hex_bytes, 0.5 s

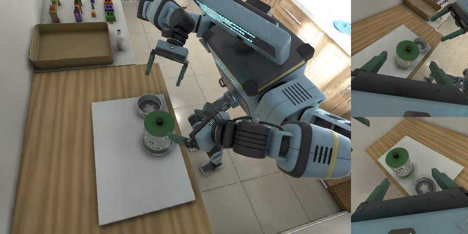R 21 535 537, -26 63 -73, -94 1 35, 110. L 94 499 319, -57 62 53, 68 -1 74, 110. Camera 771, 10 82 56, 99 -13 0

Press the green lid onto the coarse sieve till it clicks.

8008008008008008000017FA80A7E4800800800000
